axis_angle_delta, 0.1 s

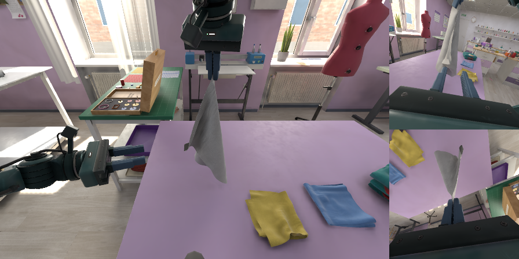R 515 -46 1223, 37 -10 -92, 26 97 0, 2. L 417 142 1045, 32 -95 -7, -95 -32 -1, 34. Base. Head 0 35. Camera 117 0 1339, 81 0 -58, 0 -100 0

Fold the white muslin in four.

right position: 0.0 0.0 0.0; rotation: 0.04 -0.03 1.00 0.1; gripper: 0.0
base: 0.0 0.0 0.0
